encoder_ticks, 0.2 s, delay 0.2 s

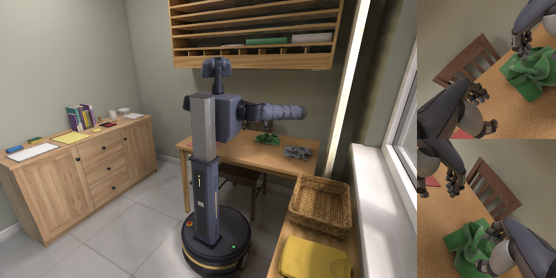R joints 81 40 -98 91 61 -41 34, 622 -121 157, 4 3 -100, 86 51 5, 46, tips 15 16 125, 21 78 125, 4 78 126, -13 78 121, -28 80 109. L joints 68 26 -83 99 32 -79 75, 583 50 157, 5 0 -100, -100 1 -5, 46, tips 15 -17 124, 21 -78 125, 4 -77 125, -13 -78 121, -28 -80 109. Torso joints 682. Base. Camera -1025 -673 788, 76 53 -39, 56 -83 -3
2974,2499,935,3087,2744,1579,2434,46,15,16,125,21,78,125,4,78,126,-13,78,121,-28,80,109,2821,2349,1109,3180,2412,1153,2901,46,15,-17,124,21,-78,125,4,-77,125,-13,-78,121,-28,-80,109,682,0,0,2048

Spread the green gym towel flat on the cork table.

2974,2495,935,3085,2743,1577,2435,46,15,16,125,21,77,126,4,78,126,-13,78,121,-28,80,109,2821,2351,1109,3181,2412,1155,2901,46,15,-16,124,21,-78,126,4,-77,125,-13,-78,121,-27,-80,109,682,0,0,1949
